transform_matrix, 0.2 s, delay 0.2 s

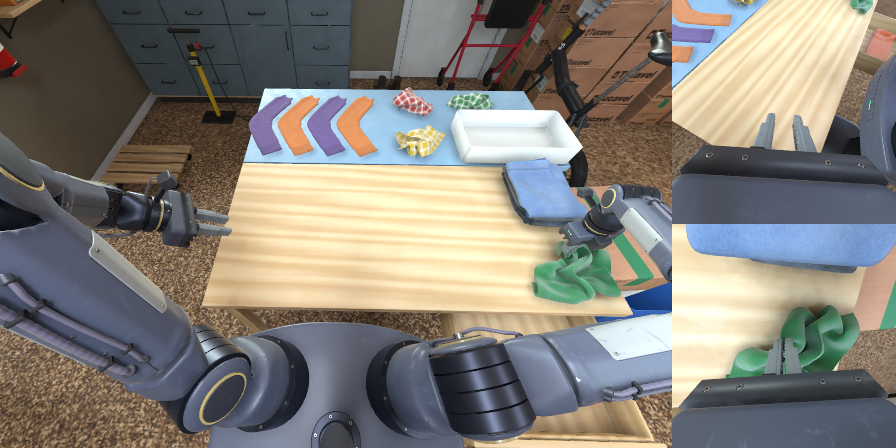R 412 -644 856, 1 -15 -99, 14 -98 15, 3. L 362 271 1010, 30 -64 -71, -91 -42 0, 25. Base. Camera 42 1 1528, 54 2 -84, 3 -100 0
right matrix: 0.990 0.138 0.012 0.412 0.139 -0.979 -0.147 -0.644 -0.008 0.147 -0.989 0.856; gripper: 0.003
left matrix: 0.298 -0.907 0.297 0.362 -0.642 -0.421 -0.641 0.271 0.706 0.000 -0.708 1.010; gripper: 0.025
base: 0.000 0.000 0.000

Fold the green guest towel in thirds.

right matrix: 1.000 0.029 0.009 0.398 0.029 -0.994 -0.103 -0.627 0.006 0.103 -0.995 0.916; gripper: 0.000
left matrix: 0.298 -0.907 0.297 0.363 -0.641 -0.421 -0.642 0.271 0.707 0.001 -0.707 1.009
